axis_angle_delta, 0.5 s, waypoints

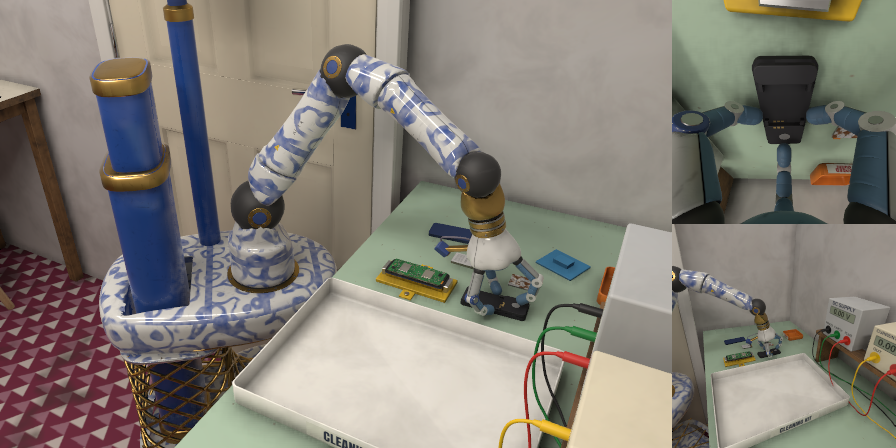R 477 -323 11, 24 -17 -96, 88 45 15, 51, tips 0 -34 134, 30 18 135, -27 16 133. Base. Camera 53 -1119 698, 13 84 -52, 99 -16 -1

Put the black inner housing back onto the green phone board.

position: 0.0 0.0 2.2; gripper: 2.9; thumb: 0.0 0.6 -0.1; index: -0.9 -0.6 -0.5; middle: 0.9 -0.6 -0.3
base: 0.0 0.0 0.0
